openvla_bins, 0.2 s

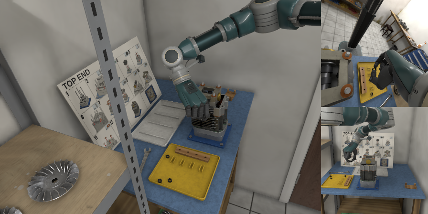R 129 41 772, 13 84 53, 49 41 -77, 2, tips 18 34 106, 18 58 108, 7 44 66, -10 41 59, -22 41 53. Base. Camera 1443, -10 -82 -57

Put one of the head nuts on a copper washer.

148 94 126 121 83 97 0 128 128 128 128 128 128 128 128 128 128 128 128 128 128 128 128 128 128
